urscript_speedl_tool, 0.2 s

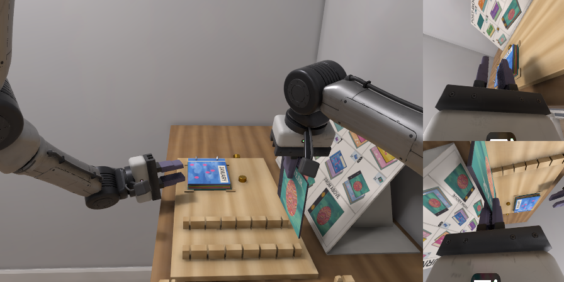R 161 286 584, -3 95 30, -100 -1 -7, 2. L -67 371 721, 94 -9 34, 13 99 -10, 21. Base. Camera 452, 1 38 93, 100 -3 0

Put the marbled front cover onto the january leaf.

speedl(in_tool([-0.137, 0.003, -0.156, -0.30, 0.04, 0.14]), a=5) # right
rq_move(255) # right
speedl(in_tool([0.010, -0.078, -0.049, 0.61, 0.00, -0.24]), a=5) # left
rq_move(199) # left
set_base([0.000, 0.000, 0.00])
